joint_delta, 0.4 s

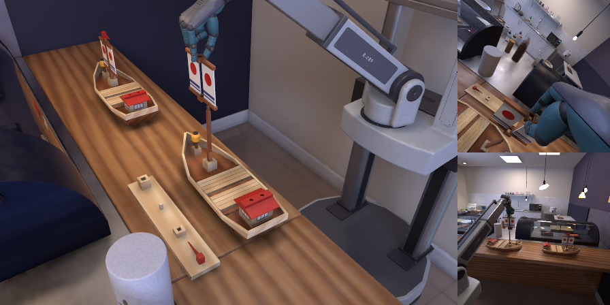R joints 16 126 189 8 -89 -10, 682 -145 405, 0 0 -100, 100 -6 0, 0, tips 15 34 122, 15 65 123, 7 32 70, -7 29 64, -16 31 57. Torso joints 554. Base. Camera 1161 624 787, -47 -65 -60, -81 59 0

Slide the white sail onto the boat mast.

R509498480505497492500t501510497i501490498m500500500r500499499l500500501 B500500500
